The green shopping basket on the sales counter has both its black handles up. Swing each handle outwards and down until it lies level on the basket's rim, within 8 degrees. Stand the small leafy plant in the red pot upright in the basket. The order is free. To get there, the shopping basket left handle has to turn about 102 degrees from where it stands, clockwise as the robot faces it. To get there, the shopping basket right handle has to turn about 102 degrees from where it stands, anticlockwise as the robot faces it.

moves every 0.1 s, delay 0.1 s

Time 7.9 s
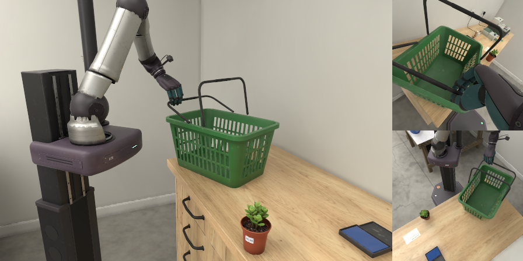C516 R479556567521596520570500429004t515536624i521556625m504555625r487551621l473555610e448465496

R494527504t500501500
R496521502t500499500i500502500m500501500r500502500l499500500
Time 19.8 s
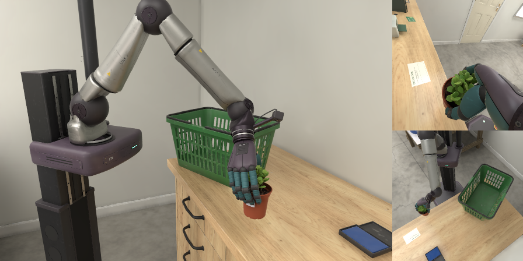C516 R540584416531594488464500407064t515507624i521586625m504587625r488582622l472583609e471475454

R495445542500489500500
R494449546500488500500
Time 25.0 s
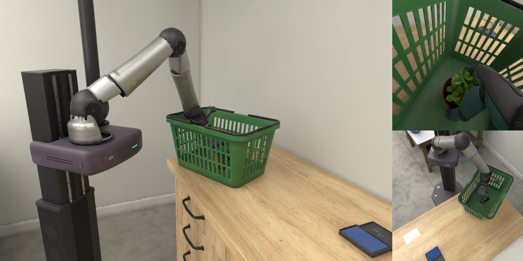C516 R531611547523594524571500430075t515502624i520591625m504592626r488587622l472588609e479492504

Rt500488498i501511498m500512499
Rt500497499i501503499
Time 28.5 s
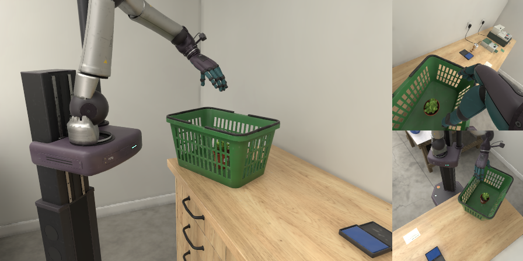C516 R518532537523594524571500429096t515488623i521606624m504607625r488607622l472602603e435456474

hold
hold
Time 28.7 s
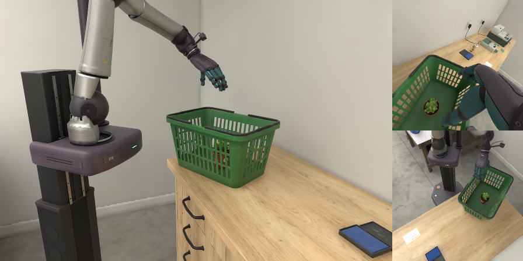C516 R518532537523594523571500429096t515488623i521606624m504607625r488607622l472602603e435456474

hold
hold
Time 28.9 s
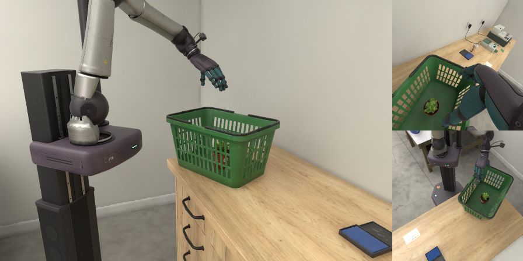C516 R518532537523594523571500430096t515488623i521606624m504607625r488607622l472602603e435456474

hold
hold
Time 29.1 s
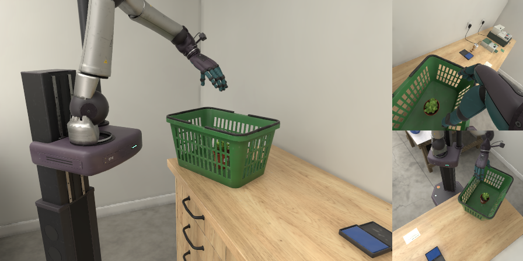C516 R518532537523594523571500430096t515488623i521606624m504607625r488607622l472602603e435456474

hold
hold
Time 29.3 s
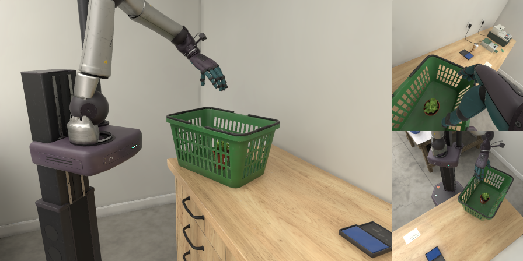C516 R518532537523594523571500430096t515488623i521606624m504607625r488607622l472602603e435456474

hold
hold
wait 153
done
